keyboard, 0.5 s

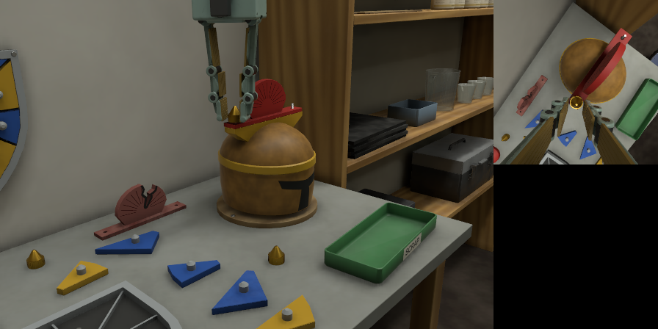R -31 181 891, 0 100 0, 96 0 -29, 33. Camera 420, -1 32 95, 100 3 0

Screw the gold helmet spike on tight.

> d6 s1 q34
